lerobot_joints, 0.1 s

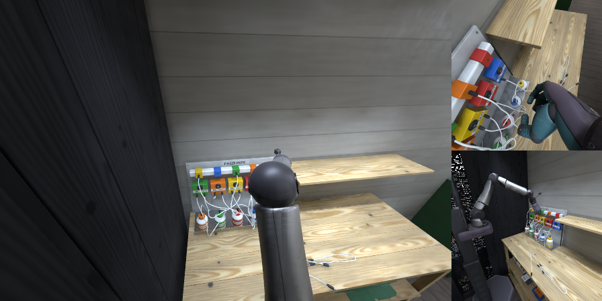R joints -3 35 -33 83 26 43 69, 648 -172 452, 48 45 -76, 1 -86 -51, 13, tips 17 27 107, 17 67 108, 7 44 74, -10 40 66, -21 39 60. Torso joints 917. Base. Camera 34 142 1011, 87 -11 -47, -13 -99 0
{"j1.pos": -2.9, "j2.pos": 35.5, "j3.pos": -32.8, "j4.pos": 83.3, "j5.pos": 26.2, "j6.pos": 43.0, "j7.pos": 69.2, "grip.pos": 13, "thumb_x.pos": 17.2, "thumb_y.pos": 27.5, "thumb_z.pos": 106.5, "index_x.pos": 17.3, "index_y.pos": 66.7, "index_z.pos": 107.5, "middle_x.pos": 6.6, "middle_y.pos": 43.5, "middle_z.pos": 73.7, "ring_x.pos": -9.8, "ring_y.pos": 40.2, "ring_z.pos": 65.8, "little_x.pos": -21.4, "little_y.pos": 39.5, "little_z.pos": 59.8, "t1.pos": 917.1, "forward.pos": 0.0, "left.pos": 0.0, "turn_left.pos": 0.0}

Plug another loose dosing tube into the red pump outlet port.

{"j1.pos": -4.8, "j2.pos": 26.5, "j3.pos": -34.8, "j4.pos": 93.9, "j5.pos": 23.5, "j6.pos": 41.1, "j7.pos": 67.1, "grip.pos": 13, "thumb_x.pos": 17.3, "thumb_y.pos": 26.7, "thumb_z.pos": 106.6, "index_x.pos": 17.1, "index_y.pos": 66.3, "index_z.pos": 107.3, "middle_x.pos": 6.6, "middle_y.pos": 43.6, "middle_z.pos": 73.8, "ring_x.pos": -9.9, "ring_y.pos": 40.2, "ring_z.pos": 65.6, "little_x.pos": -21.1, "little_y.pos": 39.5, "little_z.pos": 59.3, "t1.pos": 917.1, "forward.pos": 0.0, "left.pos": 0.0, "turn_left.pos": 0.0}
